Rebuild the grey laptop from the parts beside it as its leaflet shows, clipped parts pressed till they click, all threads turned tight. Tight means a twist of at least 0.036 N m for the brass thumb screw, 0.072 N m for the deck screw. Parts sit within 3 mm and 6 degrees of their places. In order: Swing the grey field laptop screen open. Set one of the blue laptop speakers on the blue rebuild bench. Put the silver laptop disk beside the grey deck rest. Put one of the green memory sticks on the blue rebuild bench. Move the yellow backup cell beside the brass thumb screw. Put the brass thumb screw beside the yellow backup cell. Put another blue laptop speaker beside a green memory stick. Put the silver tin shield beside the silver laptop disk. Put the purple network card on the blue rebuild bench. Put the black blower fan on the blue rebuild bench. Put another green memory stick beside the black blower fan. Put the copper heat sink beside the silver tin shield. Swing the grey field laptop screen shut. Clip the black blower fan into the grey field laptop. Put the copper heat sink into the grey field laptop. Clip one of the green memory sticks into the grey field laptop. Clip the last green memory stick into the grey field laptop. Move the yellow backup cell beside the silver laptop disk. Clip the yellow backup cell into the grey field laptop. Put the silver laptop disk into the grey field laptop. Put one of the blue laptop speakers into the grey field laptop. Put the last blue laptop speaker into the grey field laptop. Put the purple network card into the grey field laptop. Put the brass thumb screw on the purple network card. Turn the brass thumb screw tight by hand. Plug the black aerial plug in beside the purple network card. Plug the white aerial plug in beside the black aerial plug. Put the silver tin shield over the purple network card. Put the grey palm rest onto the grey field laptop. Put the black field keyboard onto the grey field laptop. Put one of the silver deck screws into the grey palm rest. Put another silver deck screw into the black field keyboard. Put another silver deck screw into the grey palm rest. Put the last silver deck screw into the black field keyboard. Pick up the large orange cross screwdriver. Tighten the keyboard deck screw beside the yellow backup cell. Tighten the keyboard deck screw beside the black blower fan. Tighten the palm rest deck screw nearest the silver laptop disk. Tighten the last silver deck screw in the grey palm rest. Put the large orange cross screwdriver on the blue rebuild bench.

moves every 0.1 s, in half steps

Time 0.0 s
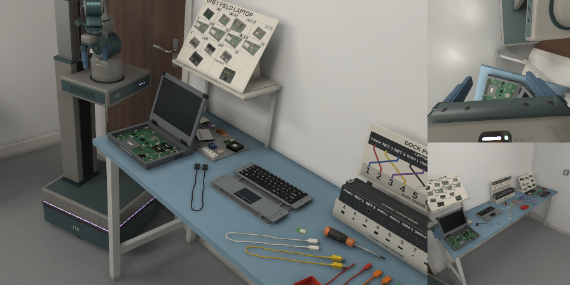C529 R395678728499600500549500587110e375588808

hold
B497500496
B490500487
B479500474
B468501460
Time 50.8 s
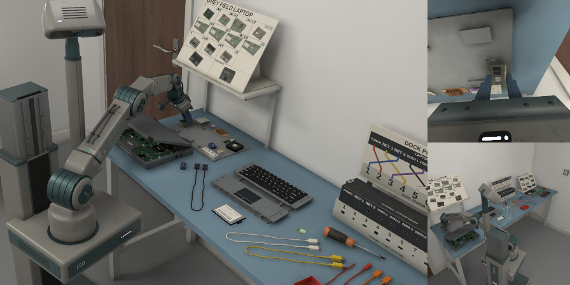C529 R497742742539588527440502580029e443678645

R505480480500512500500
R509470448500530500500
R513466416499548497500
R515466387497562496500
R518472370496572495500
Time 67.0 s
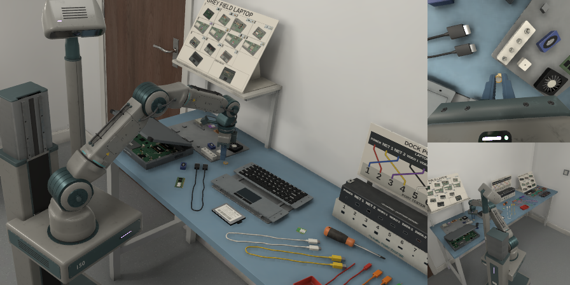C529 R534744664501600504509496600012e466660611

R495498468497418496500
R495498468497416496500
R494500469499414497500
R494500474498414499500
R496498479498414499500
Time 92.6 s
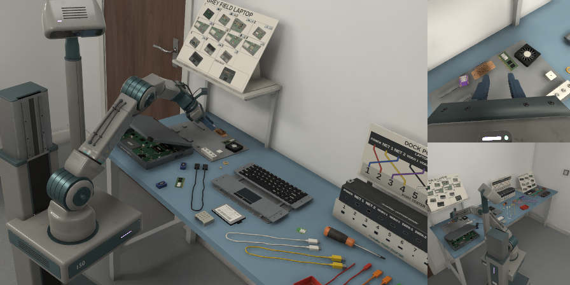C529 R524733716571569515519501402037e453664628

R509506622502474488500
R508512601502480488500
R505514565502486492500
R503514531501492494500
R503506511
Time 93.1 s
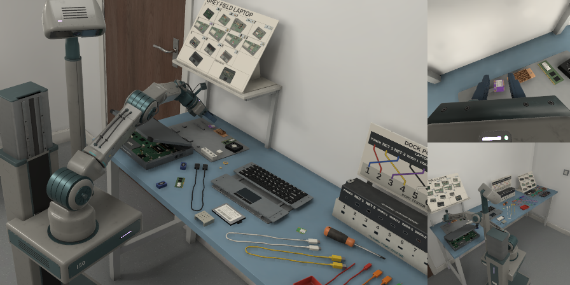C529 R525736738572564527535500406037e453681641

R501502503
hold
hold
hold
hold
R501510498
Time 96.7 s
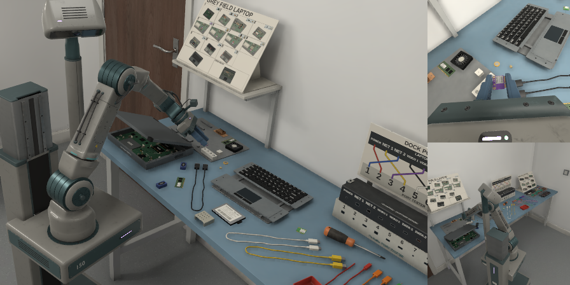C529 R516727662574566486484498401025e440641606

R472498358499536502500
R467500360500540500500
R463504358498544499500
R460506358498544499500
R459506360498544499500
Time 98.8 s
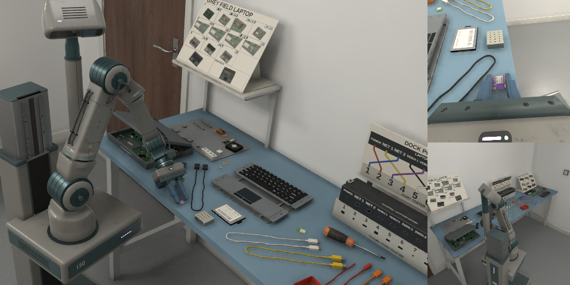C529 R497746593549562439423499436025e436635594

R500498500
R501498498500500500510
R501498498500500500508
R500500500
hold
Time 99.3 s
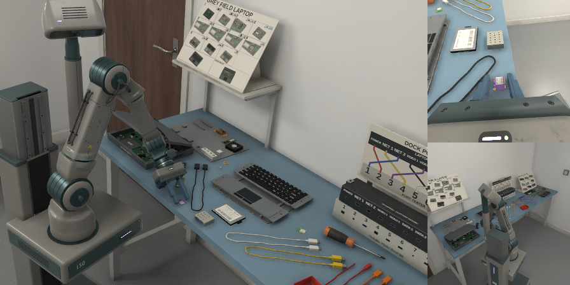C529 R497746593549562439423499436034e436635594

hold
hold
R500496500
R498490499
R498474499
R500452500
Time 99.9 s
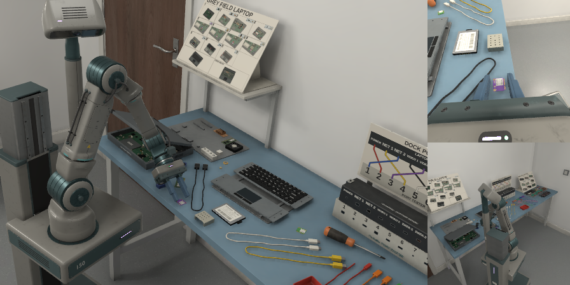C529 R497742593549562439423499436034e434634592

R505438507505502498500
R511434522512504495500
R524448548525510491532
R539472577539516488500
R553492601552522486500
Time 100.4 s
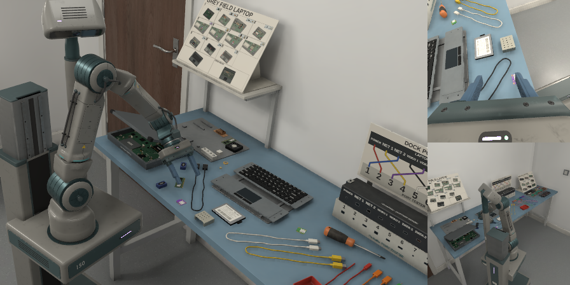C529 R503730605549571450418518446066e427630586

R560502614559526485500
R561504619561528486500
R564506623562530487500
R563506625565532491500
R561506624565532495500e540524534
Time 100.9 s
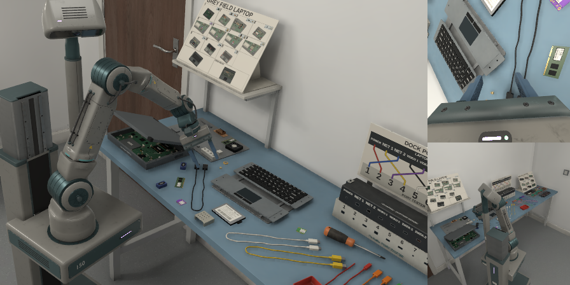C529 R520731637548586482412547490066e438635593

R561504624563532499500
R563504625562534500500
R564504623564534504500
R561502624564534509500
R560500621562534512500
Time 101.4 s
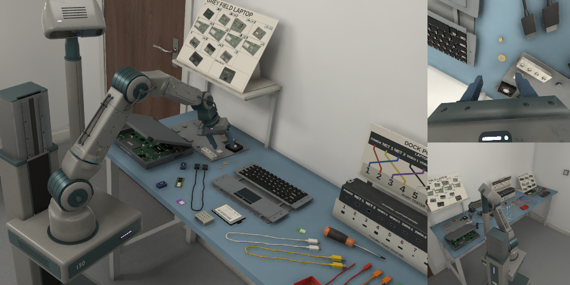C529 R536732670544588517416534542066e451644602

R561502624561532514500
R556506612557530514500
R546510593547524515500
R532514566534516512500
R519518536519510506500
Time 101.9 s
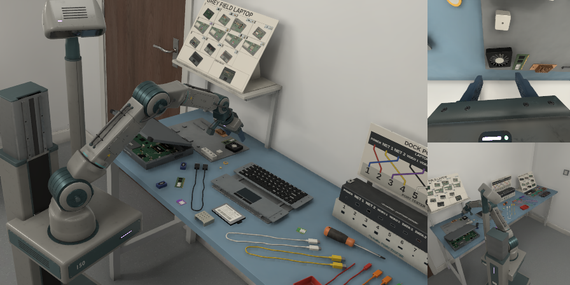C529 R549734694541581542426502568066e466658608

R507514516509504500500
hold
hold
hold
hold
R498508499
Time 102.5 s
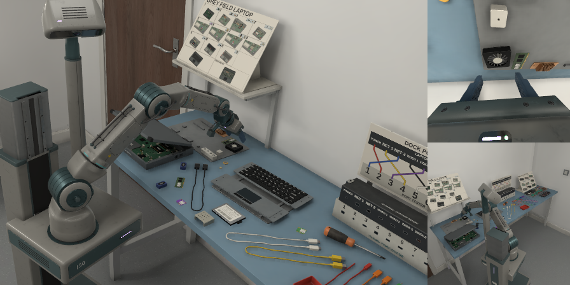C529 R549736695541580544427501568066e467660609

R498516499
R497526498499500502500
R497532496
R497532496
R499524497
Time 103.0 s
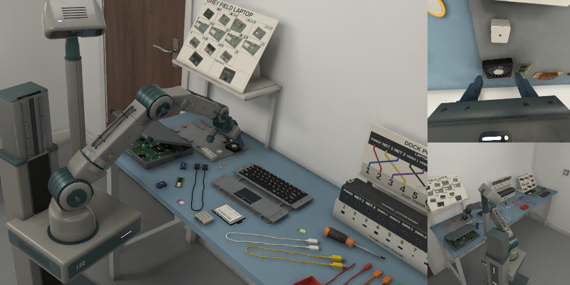C529 R548743695541580543427500568066e468661610

R498516499
R500510500
hold
R500500500500500500484
hold
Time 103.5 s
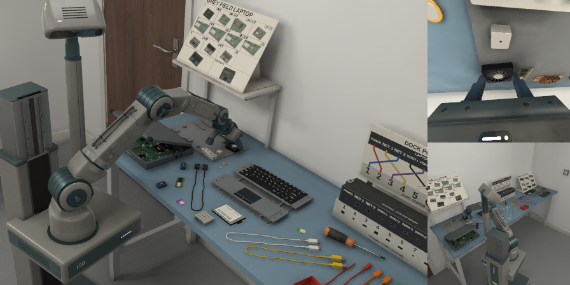C529 R548745695541580543427500568055e469662611

hold
hold
R500498500500500500494
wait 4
R498490499
R498476499
R496452495500496500500
R488436489500490500500
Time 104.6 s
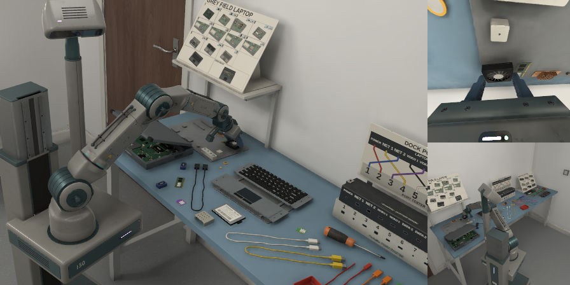C529 R548740694540580544426500567055e468660609

R468440471499474502500
R445456451496456503500
R423476429496438503500
R405490419498424503500
R399496411498418503500
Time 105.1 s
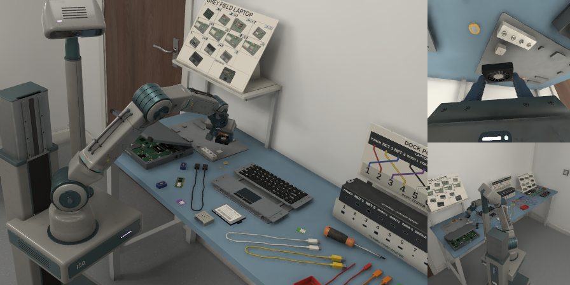C529 R532730680517582554405501530055e470651584

R396496407499418502500
R394496408499420502500
R392498411499424502500
R385502415501434503500
R379504421503446504500
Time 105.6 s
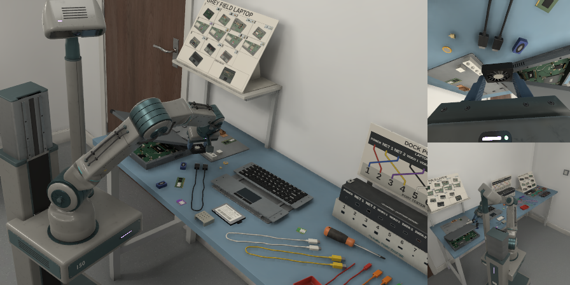C529 R504730657479583552407500463055e470651557

R380506428504456505500
R388512437504462505500
R416524453503472504500
R448538471503482504500
R476548486
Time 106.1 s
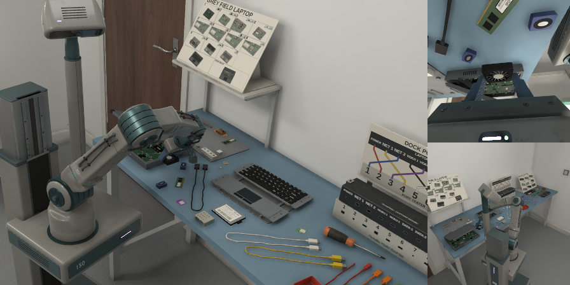C529 R479735643462580546422499437055e466650544

R492552493
R498544499
R500534500
R501518498
R500508500
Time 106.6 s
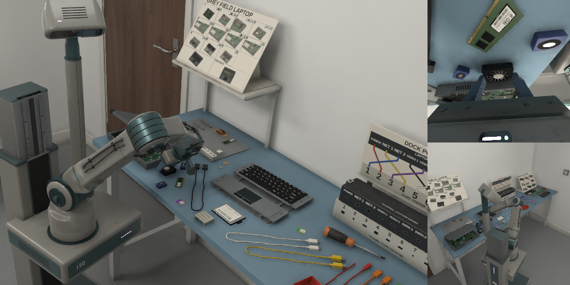C529 R478745642461580546423499436055e471654545

R500502500
hold
hold
R500500500500500500508
hold
R500500500500500500510
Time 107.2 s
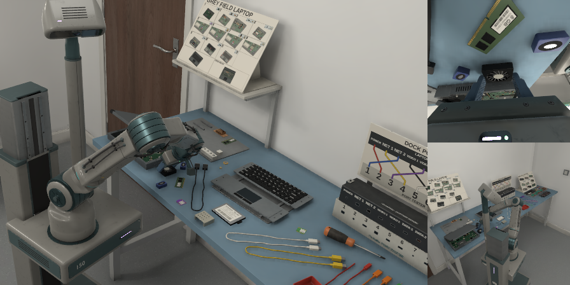C529 R478745642461580546423499436065e472655545

R500500500500500500508
hold
hold
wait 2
R498496499
R498488499
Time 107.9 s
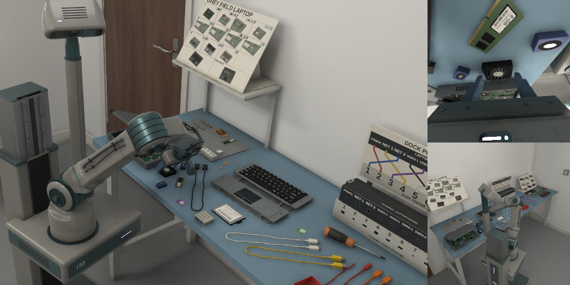C529 R478745642461580546423499436063e471654545

R500472500
R503450502
R515442511497506501500
R535448524493514501500
R562468544488524500477
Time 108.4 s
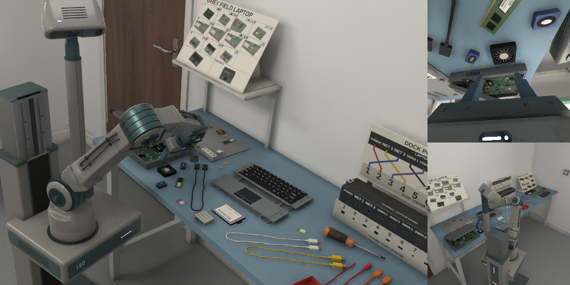C529 R484732646464582545419497442062e467650547

R587490561486534501500
R604508572484540500500
R613514577484544500500
R611516581485550498500
R605516587487556495500
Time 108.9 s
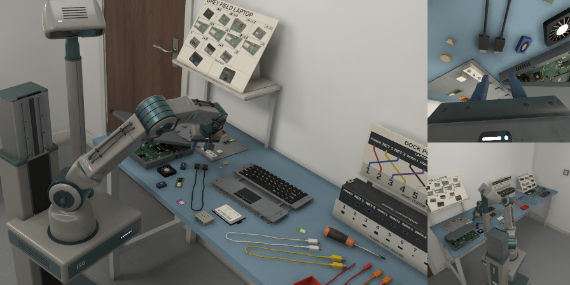C529 R512735665482588544403491479040e474653569

R594514594492564491500
R584512603495572488500
R578510606499578486500
R573510610504582484500
R571508606513578485500
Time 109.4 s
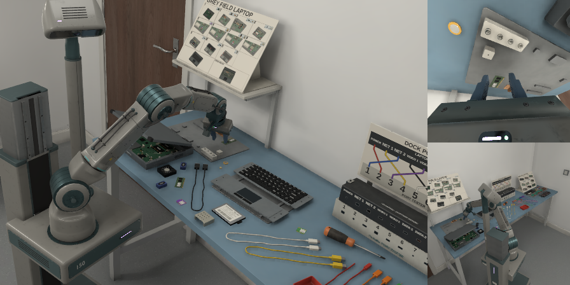C529 R533737693522588542411500545040e470657599

R567508602519572483500
R555506582518558485500
R535506556516538488500
R519504527511522492500
R508502509
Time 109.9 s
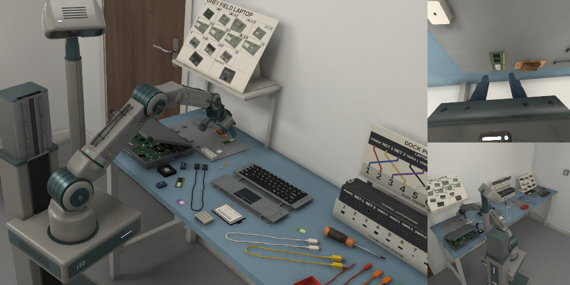C529 R543738709545580540434500575040e463665620

hold
hold
hold
hold
R500512500
R500524500497500501500
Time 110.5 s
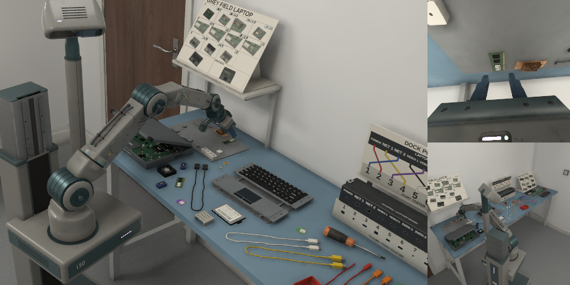C529 R543740709545580540434500575040e463665621

R502534501
R503534499
R501526498
R498516499
hold
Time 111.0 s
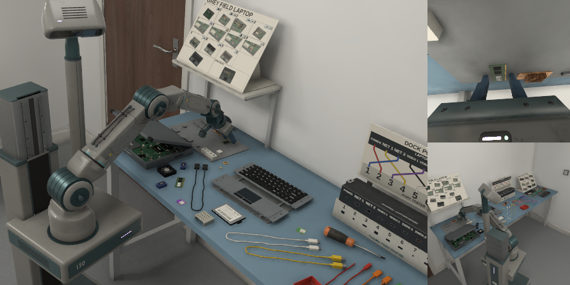C529 R544746709545580539434501575040e464668623

R500504500500500500480
hold
hold
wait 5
R497500501
R497482501
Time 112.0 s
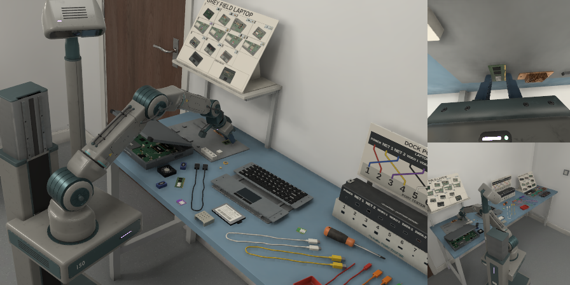C529 R544746709546580539434501575029e464668623

R497464501
R501468498
R499486497
R490494485498494499500
R476492468496488500500
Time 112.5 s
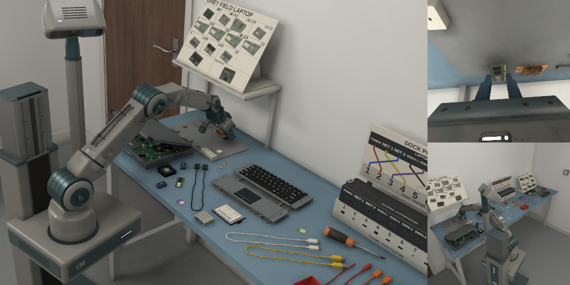C529 R543741708545580539433501574029e463665620

R458486440495478502500
R440484418493470501500
R428478400493464501500
R422478394491460500500
R421480391491460500500
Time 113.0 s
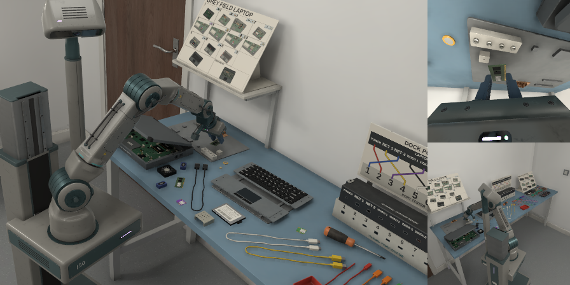C529 R527737686534583545415506553029e460647597

R421480391489460499500
R422480394492460498500
R423480397492458498500
R415484402496452500500e459472401
R404488409498446503500e452476413
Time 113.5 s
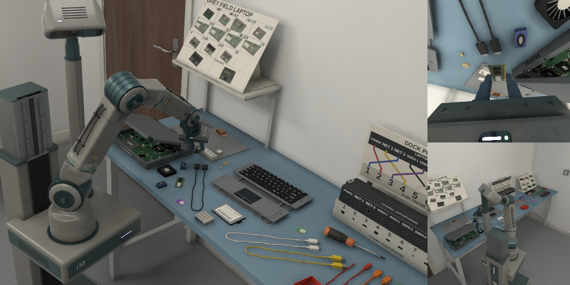C529 R506732658518585549402510517029e450636569

R393492417503438506500e452482427
R384496421506430510500e465492428
R380498423507428513500e481502423
R380498423507428516500e492510424
R396504432507436513500e505516434
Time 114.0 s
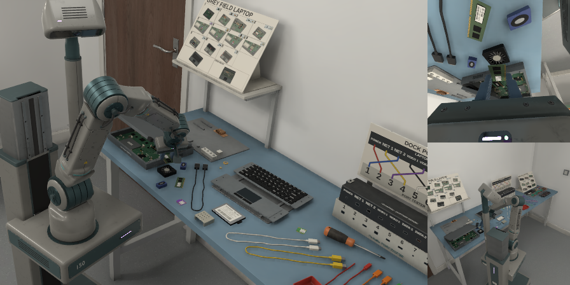C529 R476731637479583551409503459029e441634549

R417514444505448512500
R446532465502468508500
R475546484502484505500
R491550495
R499550497
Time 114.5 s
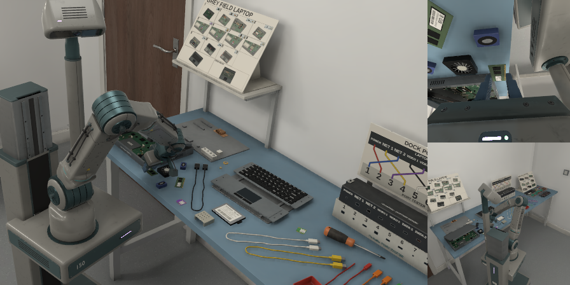C529 R463740629461580546423499436029e450640542

R501540498
R500530500
R500518500
R500508500
hold
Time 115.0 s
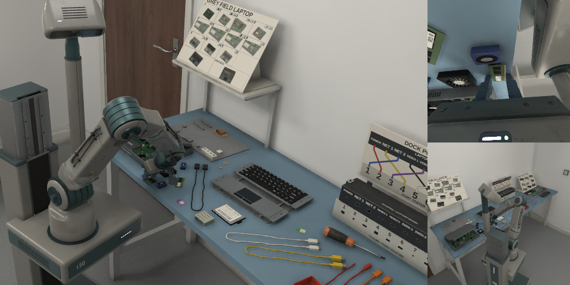C529 R463747629461580546423499436029e455643542

R500500500
hold
hold
R500500500500500500508
hold
R500500500500500500510
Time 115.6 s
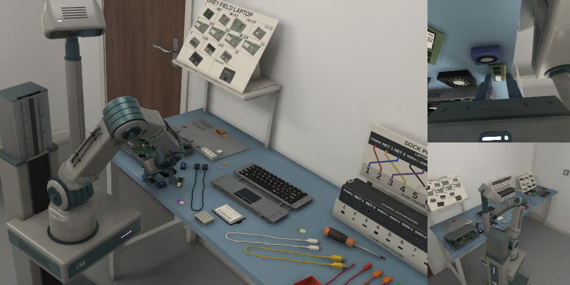C529 R463747629461580546423499436039e456643542

R500500500500500500508
hold
hold
R500496500
R500488500
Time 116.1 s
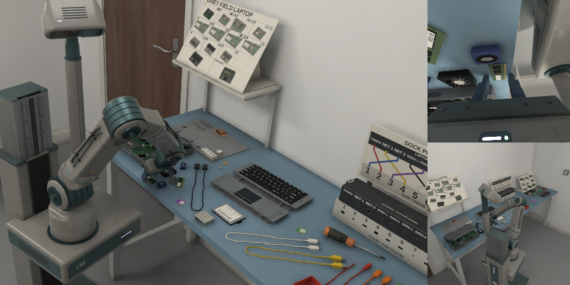C529 R463747629461580546423499436037e455643542

R500474500
R500452500
R506438506500498496500
R521434516500494488500e455472518
R547446535500486479540e478480536
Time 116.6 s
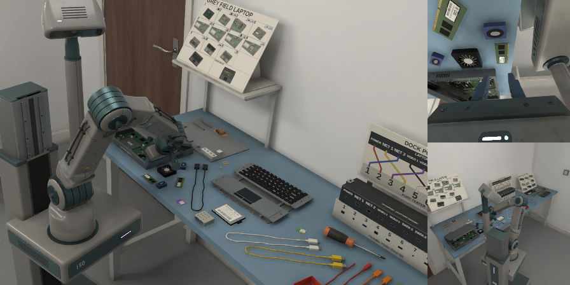C529 R467733631465583544425504434042e446638543

R574466556500478468540e513494551
R595484572498474458524e540506559
R604494579496470454500
R604498584495468451500
R597504593496464450500
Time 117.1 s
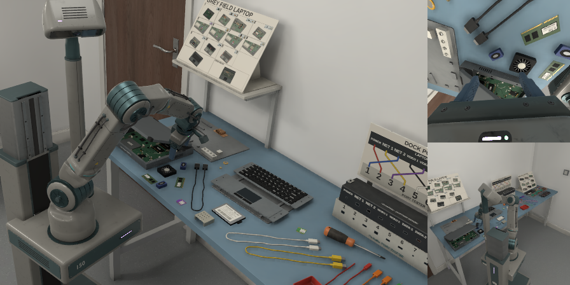C529 R492730651489593535452526416082e455640559

R586508604502462448500
R577512612504460447500
R568514616504458447500
R563516620502456448500
R564518623498458446500
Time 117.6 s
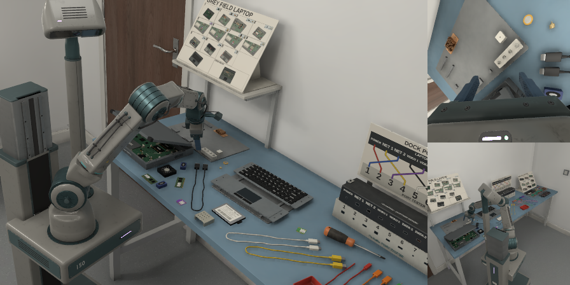C529 R512733681517591538503538407082e467648581

R564518623496458445500
R562514622494458446500
R564514619491460447500
R562516618489462446500
R558516613488466447500
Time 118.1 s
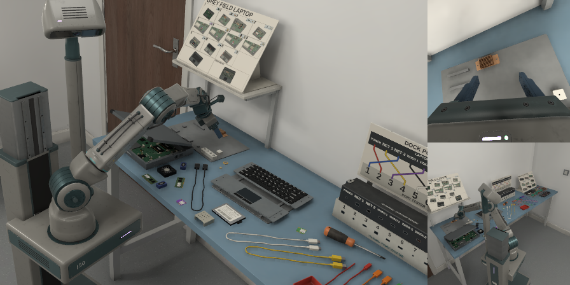C529 R528737713544580542550517415082e471663607

R549512596489472455500
R534508570491480467500
R521504540493488480500
R509502517
hold
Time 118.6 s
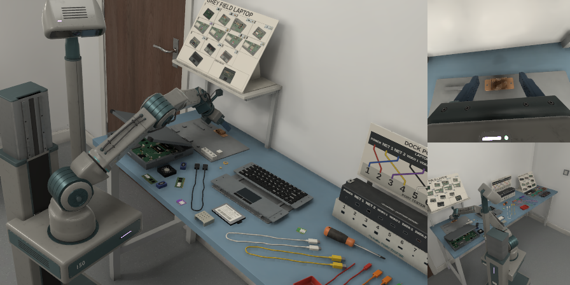C529 R535738726554573543563499422082e470674622

R500500500501500498500
R500500500
hold
R500504500
R502514501
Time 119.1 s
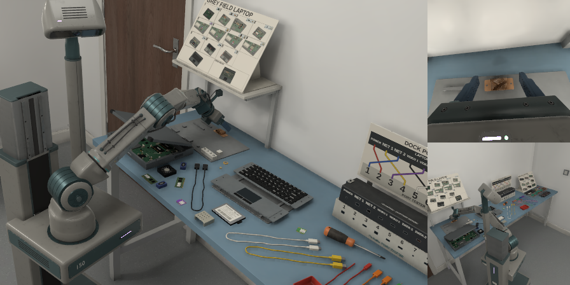C529 R535739726554572543563499422082e470674622

R501526503
R501532503
R500530500
R501522498
R500512500
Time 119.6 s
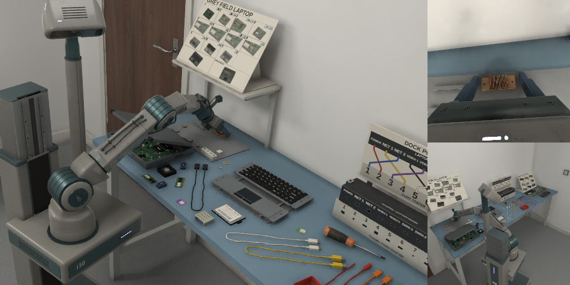C529 R535746727554572543563499422082e471677624

hold
R500500500500500500483
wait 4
R501500498500500500492
hold
hold
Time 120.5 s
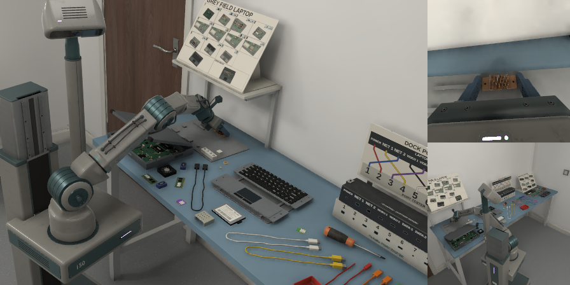C529 R535746727554572543563499422071e471677624

R498488499
R498464499
R498454499
R500472500
R501492494500502500500
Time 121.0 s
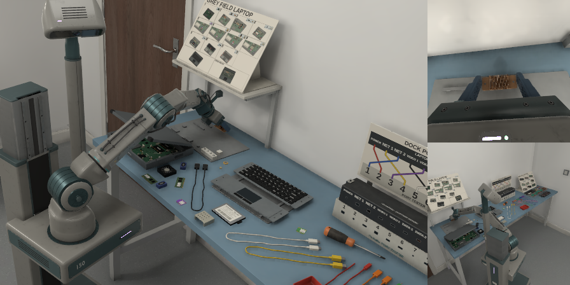C529 R535740727554572543563499422071e470675623

R500498475500506500500
R499494444500514500500
R498494409499524502500
R499492384499530502500
R500492369499534502500
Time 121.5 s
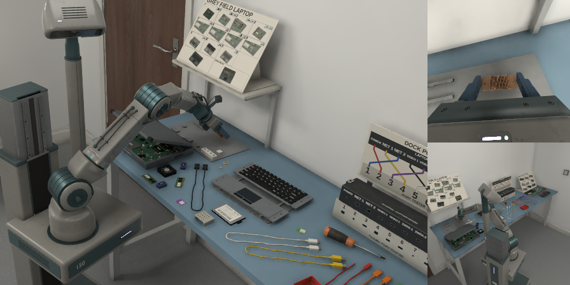C529 R535738706561572533547500412071e466663615

R499492364499536502500
R498492361498536499500
R498492361498536499500
R500492362499536502500
R498492361499538502500
